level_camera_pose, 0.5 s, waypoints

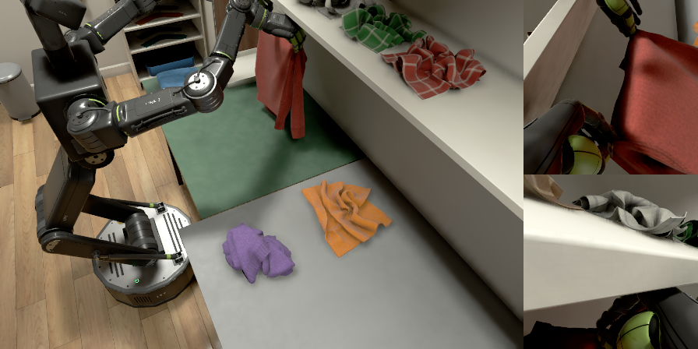R 120 568 1047, 48 85 23, 85 -39 -34, 0, tips 16 38 123, 23 48 125, 4 45 125, -12 47 122, -28 49 110. L 4 579 1277, 47 85 23, -80 29 53, 0, tips 13 -60 116, 21 -64 125, 3 -67 124, -12 -62 121, -28 -85 110. Base. Camera 1803, 0 76 65, 100 0 0
R530642512548585523585461466000t500500500i500500500m500500500r500500500l500500500 L501645569547585523420529553000t500500500i500500500m500500500r500500500l500500500 B500500500

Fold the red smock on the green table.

Rt502520491i496486494m500495496 Lt507482487i499521491m501508497
